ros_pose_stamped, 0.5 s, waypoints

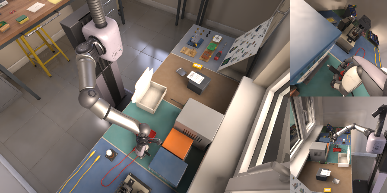R 564 -360 43, 21 24 -95, -7 -96 -26, 2, tips 15 27 90, 16 47 92, 6 38 52, -8 36 47. Base. Camera 705 -504 1003, -32 40 -86, 83 56 -4
pose: {position: {x: 0.5642, y: -0.3605, z: 0.0435}, orientation: {x: -0.986, y: 0.047, z: -0.101, w: 0.125}}
gripper: {position: 0.0024}
thumb: {thumb_x: 0.0146, thumb_y: 0.0274, thumb_z: 0.0903}
index: {index_x: 0.0160, index_y: 0.0473, index_z: 0.0916}
middle: {middle_x: 0.0058, middle_y: 0.0376, middle_z: 0.0521}
ring: {ring_x: -0.0083, ring_y: 0.0361, ring_z: 0.0469}
base: {forward: 0.0000, left: 0.0000, turn_left: 0.000}

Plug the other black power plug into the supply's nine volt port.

pose: {position: {x: 0.5783, y: -0.3604, z: 0.0441}, orientation: {x: -0.986, y: 0.038, z: -0.100, w: 0.126}}
gripper: {position: 0.0002}
thumb: {thumb_x: 0.0150, thumb_y: 0.0319, thumb_z: 0.0888}
index: {index_x: 0.0166, index_y: 0.0430, index_z: 0.0892}
middle: {middle_x: 0.0058, middle_y: 0.0377, middle_z: 0.0529}
ring: {ring_x: -0.0083, ring_y: 0.0361, ring_z: 0.0468}
base: {forward: 0.0001, left: 0.0000, turn_left: 0.000}
